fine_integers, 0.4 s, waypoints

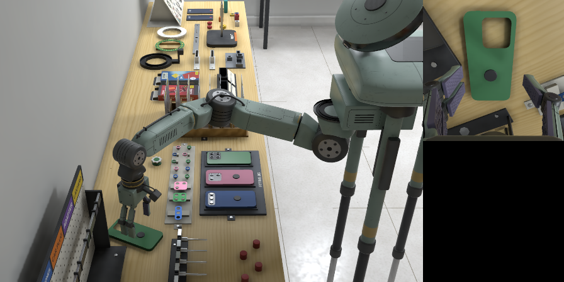R 816 195 56, 0 0 -100, -44 -90 1, 87. Base. Camera 591 1365 1120, 0 -83 -55, -100 0 -1
81593,19491,5629,30546,-7147,-57,8706,0,0,0

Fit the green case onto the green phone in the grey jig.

80894,20251,2143,30569,-7141,32,8706,1,-16,-1
